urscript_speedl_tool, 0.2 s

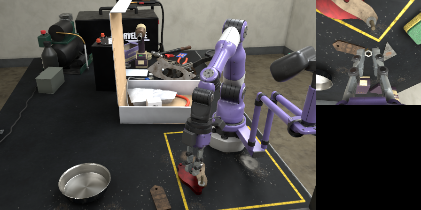R 94 547 642, -9 98 -16, 68 -6 -73, 13. Camera 658, 0 48 88, 100 0 0

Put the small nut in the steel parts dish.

speedl(in_tool([-0.151, -0.083, -0.010, -0.31, -0.82, 1.68]), a=5)
rq_move(223)
